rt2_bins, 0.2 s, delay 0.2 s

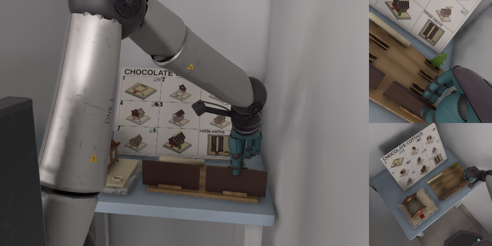R 518 -221 78, 0 0 -100, 100 1 0, 13, tips 15 33 125, 24 61 126, 7 60 126, -10 41 66, -21 39 60. Base. Camera -307 -244 430, 94 18 -28, 19 -98 2

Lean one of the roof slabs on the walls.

0 128 128 128 128 128 128 255 128 128 128 128 125 128 128 128 128 128 128 128 128 128 128 128 128 128
